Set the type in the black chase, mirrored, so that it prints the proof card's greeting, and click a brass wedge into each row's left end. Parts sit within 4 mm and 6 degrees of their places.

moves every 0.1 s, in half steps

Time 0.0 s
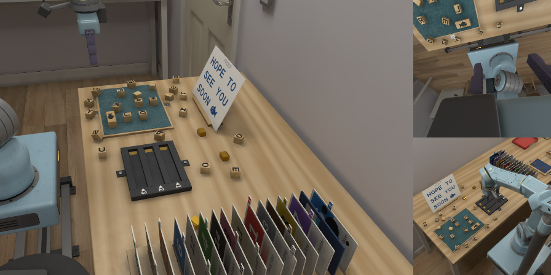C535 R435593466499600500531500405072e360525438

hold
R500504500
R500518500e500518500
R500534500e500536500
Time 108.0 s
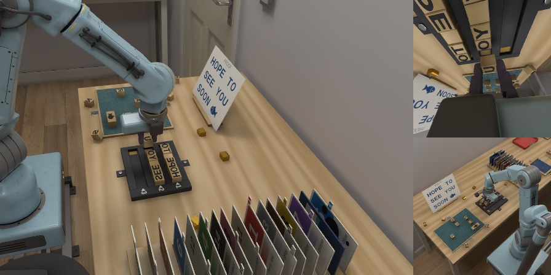C535 R471649451491597524406499467023e413548421

R506508501501508498500
hold
R498500499500500500500
hold
hold
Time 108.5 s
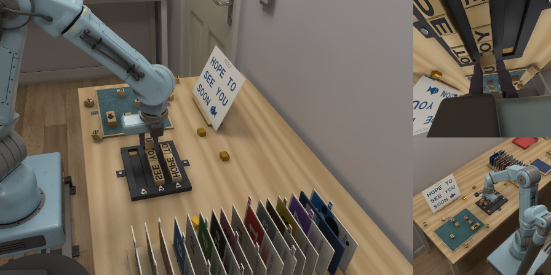C535 R472650451492597525405500468023e414548421

hold
R501510498498500499500e508504493
R502520496
R502526496
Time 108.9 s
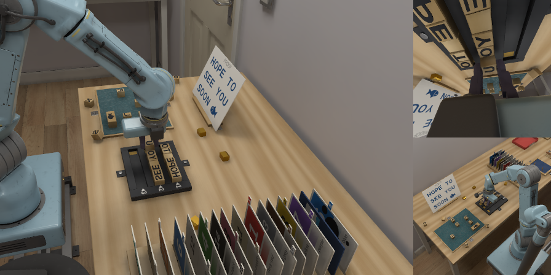C535 R472652451492597524405500468023e416549420

R500524500
R501518498
R500512496
R501506498
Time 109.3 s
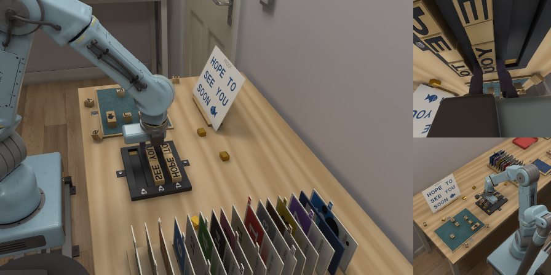C535 R472656450492597524405500468023e419550419

R500502500
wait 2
R500502500500500500510
R500502500500500500507
hold
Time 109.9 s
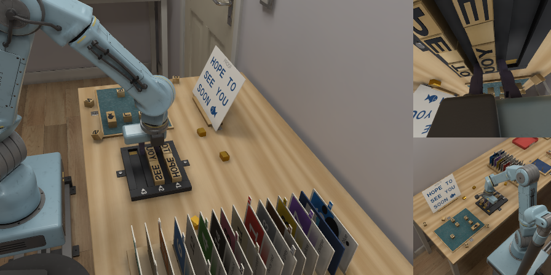C535 R472656450492597524405500468026e419550419

hold
R500492500
R502482501
R494468504500488500500
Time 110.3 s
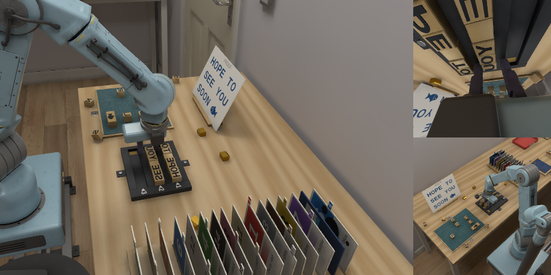C535 R472655450492597524405500468030e418550419

R479456508498466504500
R458458514497442507504
R445478519494420508500
R436492524493406510500
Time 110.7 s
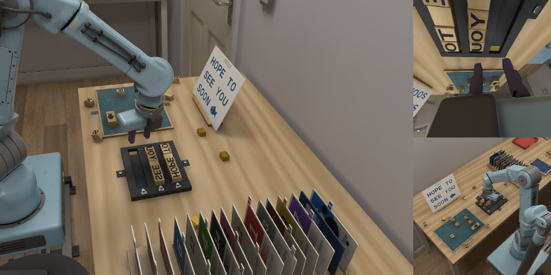C535 R466647452482597518420496440034e413548422

R434498525491404509500
R435500521490404508500e497498516
R435500523489404506500e492496518
R435502523488404503500
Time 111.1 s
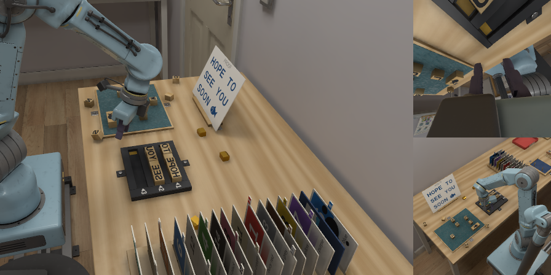C535 R452647458471595493482488402034e412547426

R435500523487406500500
R435500521487406499500
R435500521487406499500
R437502522488406497500
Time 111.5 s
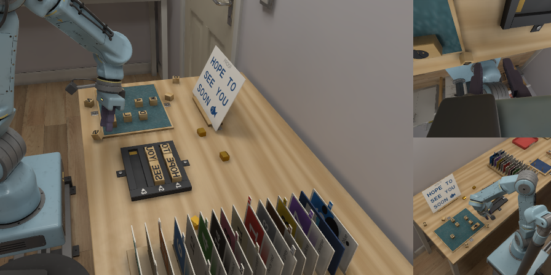C535 R435647463489593465559478423034e403545432

R439506523490406493500
R448508518493420492500
R466512511495446496500
R484514506497468497500
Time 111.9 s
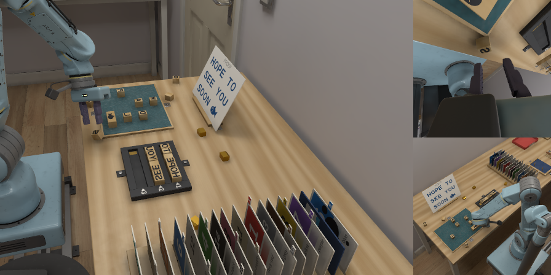C535 R425648467516591461591471470034e392543436

hold
hold
R500500500
hold
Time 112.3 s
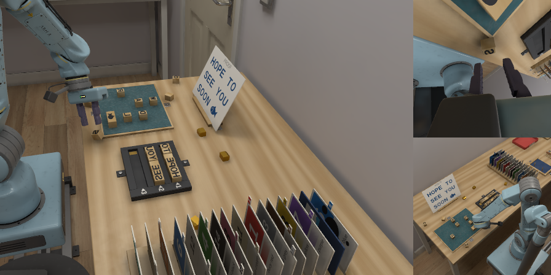C535 R424649468519590462592470475034e392543436

hold
R506514501501498503500
R512528499500498504500
R514534498e568514505
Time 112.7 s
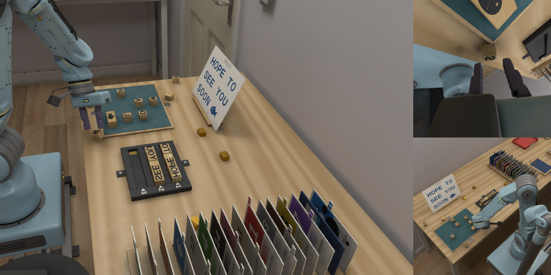C535 R425652468518591462593472476034e397544437

R510530498
R505520498
R502510501
hold
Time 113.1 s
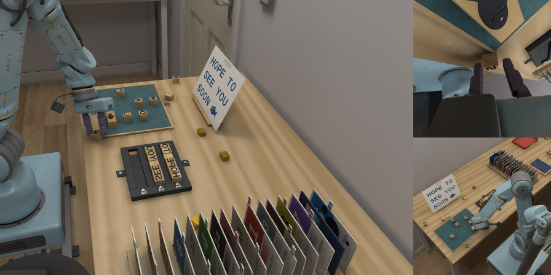C535 R426657467518591462593472476034e406546437

hold
hold
R500500500500500500485
hold
hold
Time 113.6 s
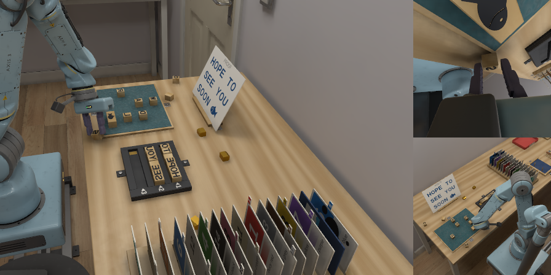C535 R426657467518591462593472476026e406546438

hold
hold
hold
R496490500500500500494
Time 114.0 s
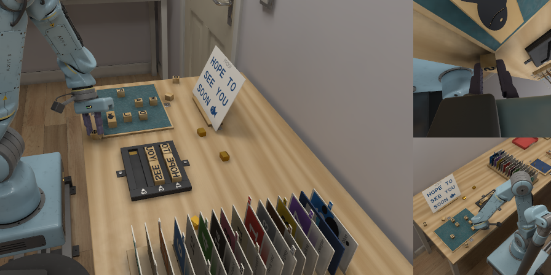C535 R426657467517591462593472476023e406546438

R491472500
R494454493499512502500
R507442479498538505500
R528448462500564509500
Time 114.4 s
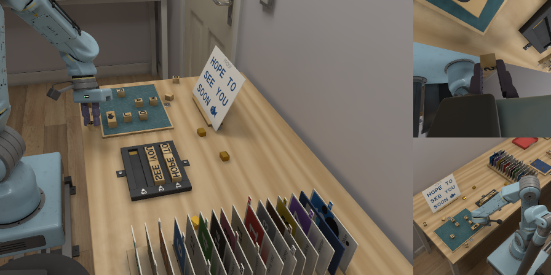C535 R427646464508591459587474458023e394543435

R549470445501586512500
R563490434502598514500
R568498432504604515500
R566498433508602512500
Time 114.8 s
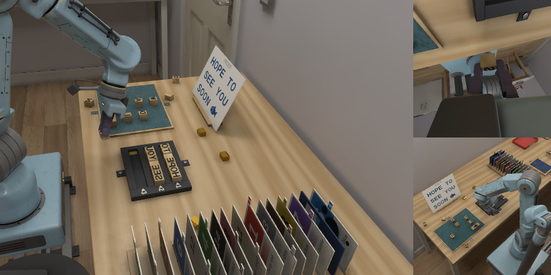C535 R438644452474591467546481413023e403545429

R568500432509602509500e555516446
R568500432512602508500
R568500432513602506500
R567500434514602504500
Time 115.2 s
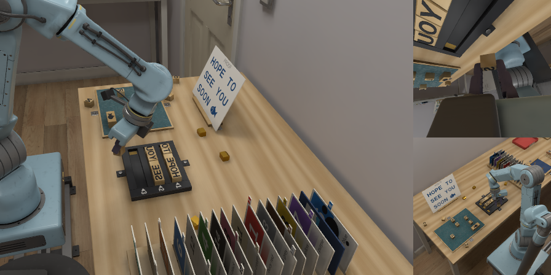C535 R453644437456590504471490405023e413548417

R567500434515602500500
R565504435514600498500
R558512441512590497500
R548522452508574497500e507510461
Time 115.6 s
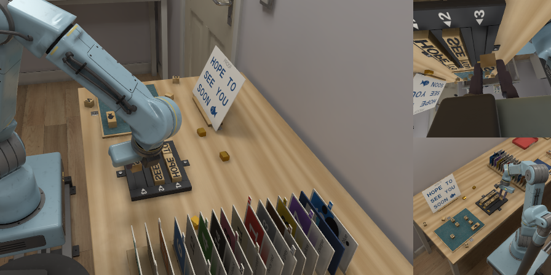C535 R468646421477587544410498456023e415551407

R529528471503542497500
R512526488502520496500
R503512497501506498500
hold
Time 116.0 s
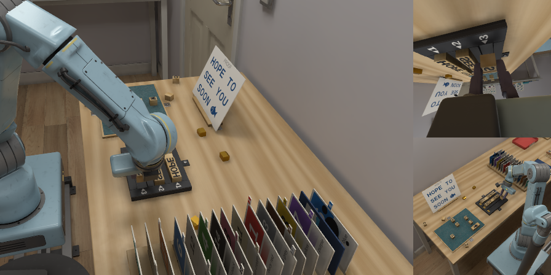C535 R471650419485587548405500469023e417552403

hold
hold
hold
R499510502494500499500
R499520502488500497500
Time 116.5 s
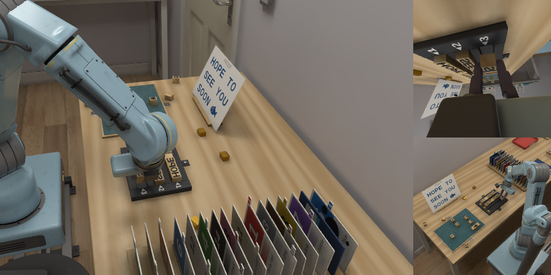C535 R471651419485588545405500469023e417552404

R499524502491498496500
R498524499
R501518498
R502512496
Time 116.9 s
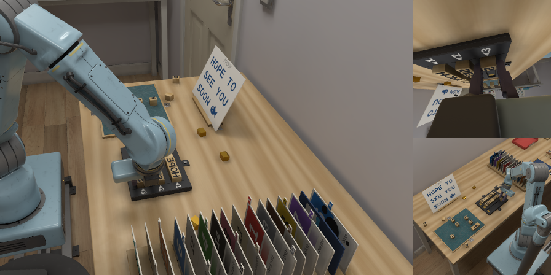C535 R471655419486590542405500468023e419553404

hold
R501502498
hold
hold
R500500500
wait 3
R500500500500500500510
R500500500500500500507
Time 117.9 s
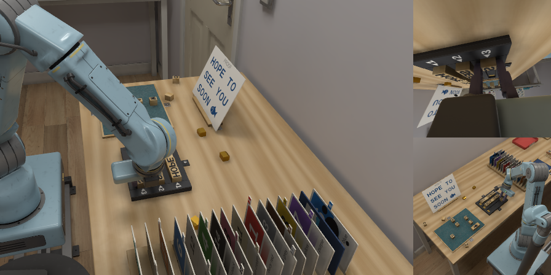C535 R471656419486590542405500468023e419553403

hold
hold
R500496500
R502484501
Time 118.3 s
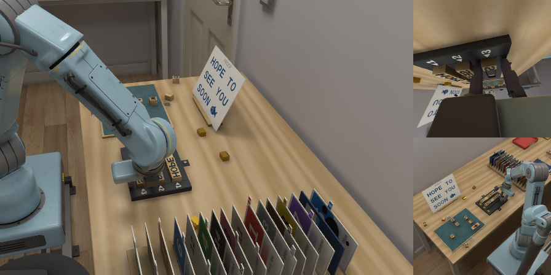C535 R471656419486590542405500468030e419553403

R505470509
R504456530498502499500
R504458559494504499504
R504474588492506498500
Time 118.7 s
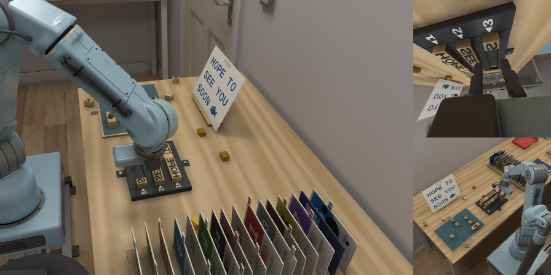C535 R472649423487590541405500469030e414550409

R507490609491506496500
R508496622489506495500
R508500627488508497500
R508500627490508498500
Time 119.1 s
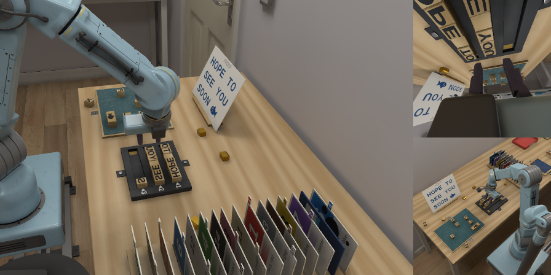C535 R474646448491594534404500473034e414548421

R508500627490508498500
R508500627488508497500
R509498629488508497500
R509498625490508498500
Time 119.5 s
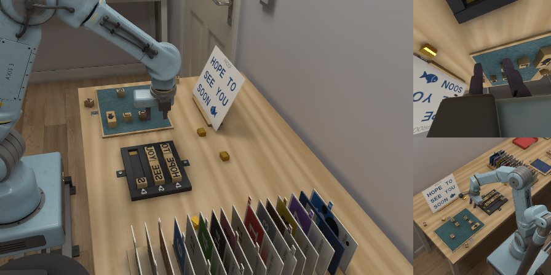C535 R476646479495597525402500480034e420550433

R509498629490508498500e536524565
R511500626490508498500e536528569
R511500626490508498500e534534579
R510500628488508497500e531540587
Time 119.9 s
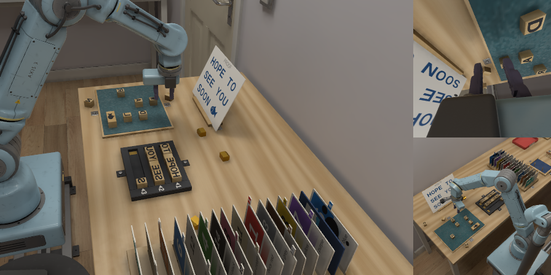C535 R478646504497598518401500485034e428557449

R508498627488508497500
R508498627489508499500
R510500623489508499500
R508502612490506498500
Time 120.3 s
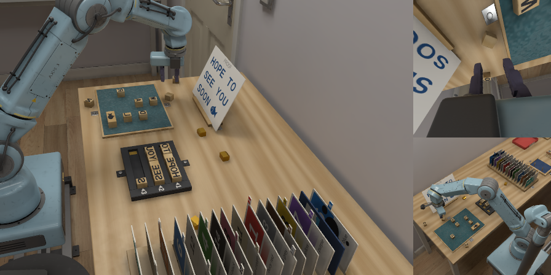C535 R481646536499600507400499492034e433569470

R507502604492506498500
R508510594494506499500
R508520578494504499500
R505526551496502498500
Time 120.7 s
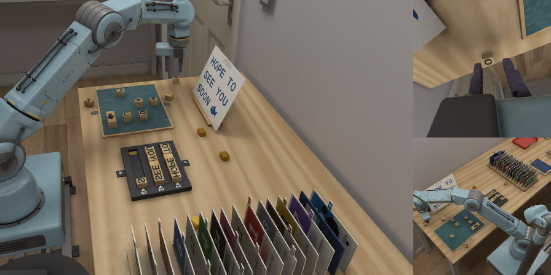C535 R482648555499600502400500496034e435586489

R504530526498502499500
R503518508
R501508503
R500500500
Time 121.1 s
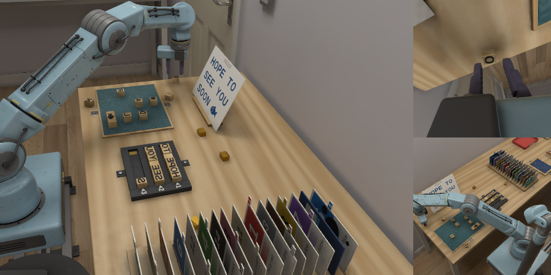C535 R482653560500600500400500497034e436591493

hold
hold
R502512501500498500500
R502524501500496500500
R502528501
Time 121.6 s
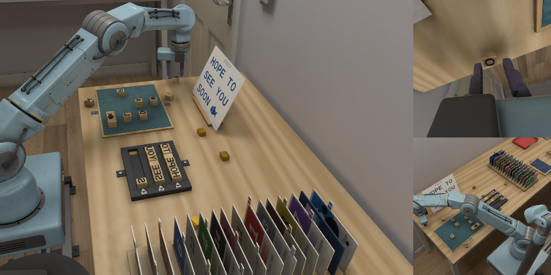C535 R483656560500600500400500495034e437592493

R500522500
R500514500
R500506500
R500504500
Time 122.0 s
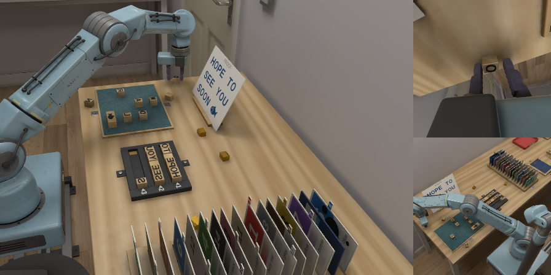C535 R483659560500600500400500495034e437592493

hold
hold
hold
R500500500500500500485
hold
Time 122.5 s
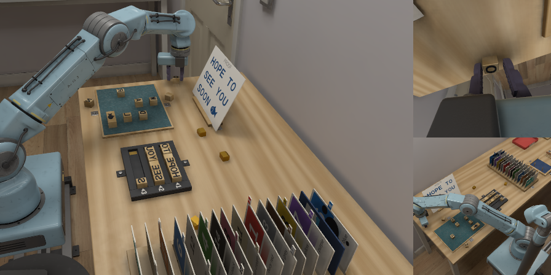C535 R483659560500600500400500495032e437592493

hold
hold
hold
hold
R500490500500500500494
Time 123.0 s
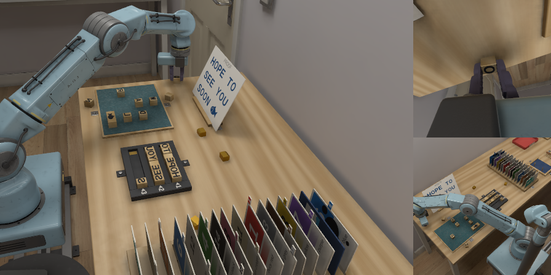C535 R483659560500600500400500495023e437592493

R500470500
R498452490
R495438472500498500500
R495444443500496500500e494436447
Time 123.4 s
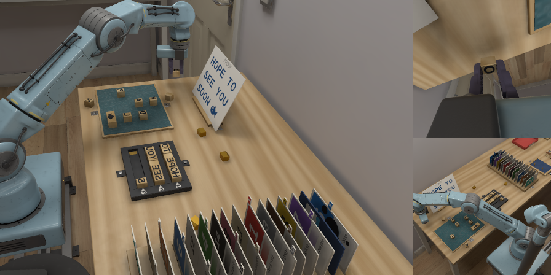C535 R482650557500600500400500494023e435587491

R494464418500496500500
R492484397500494500500
R486494386500492500500
R488500376498494499500
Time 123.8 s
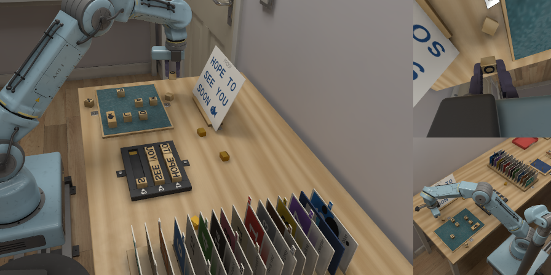C535 R480645536500600501401500490023e432570473

R488500372498494499500
R488500372499492502500
R488502373499492502500e473454420
R488502376497494501500
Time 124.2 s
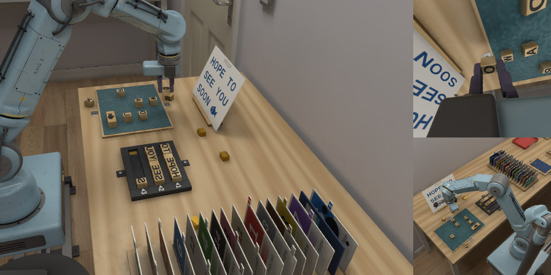C535 R478645508500600501401500484023e425557455

R489500374498494499500
R489500374500492500500
R490502377499492502500
R490502372497494501500
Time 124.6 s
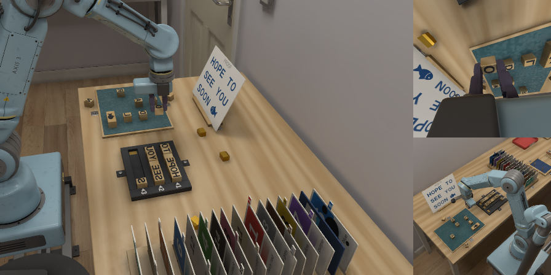C535 R475645480500600501402500479023e416550441

R489500374498494499500
R488500376500492500500
R490500377499492502500
R490500377497494501500
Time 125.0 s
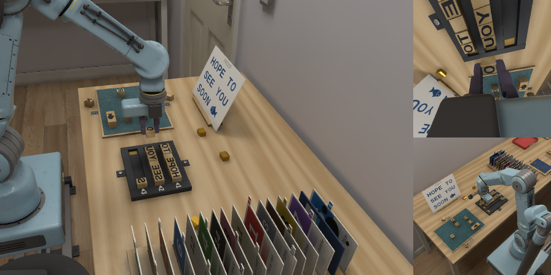C535 R472645455500600501403500474023e408546431

R490502383498494499500
R490506392500494500500
R494514407500496500500
R496522437498496499500
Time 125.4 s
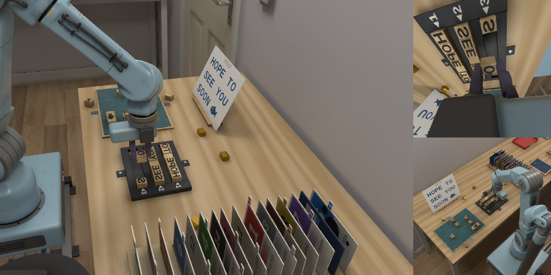C535 R470646428500600501405500469023e404545426

R496528465
R500524485
R501512494
hold
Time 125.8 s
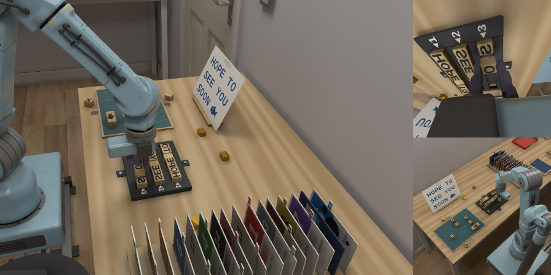C535 R469651423500600500405500468023e407546425

hold
hold
hold
R502510501502500501500
R504520502
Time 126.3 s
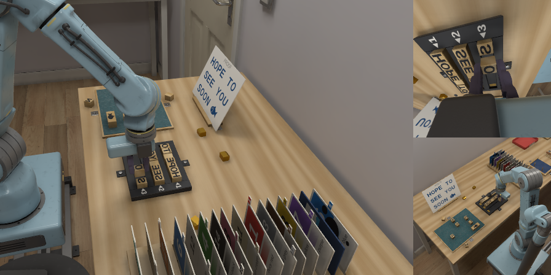C535 R469651423500600500405500468023e407546424

R503524499
R500522500
R501516498e513504491
R502510496
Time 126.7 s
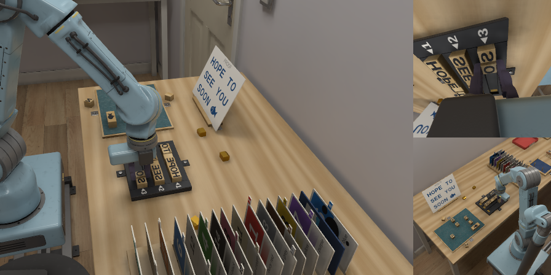C535 R470656423500600501405500468023e411547423

hold
R500502500
hold
hold
R500500500500500500510
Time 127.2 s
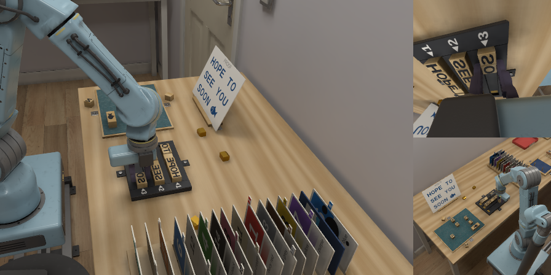C535 R470657423500600501405500468023e411547423

R500500500500500500507
hold
hold
R500494500
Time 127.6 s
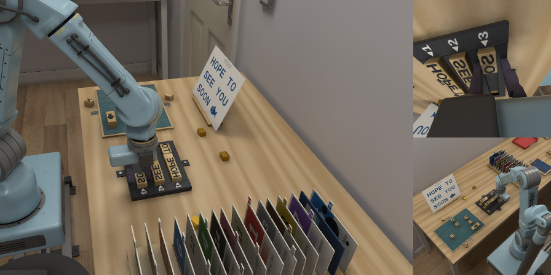C535 R470657423500600501405500468030e411547423

R502482501
R504466511
R504452526
R505456553498502499504
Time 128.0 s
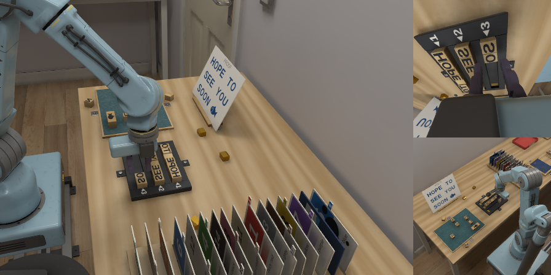C535 R470650425500600501405500468030e407546424

R506472584496506500500
R508490607496506500500
R510498617496506498500
R509500621496508498500
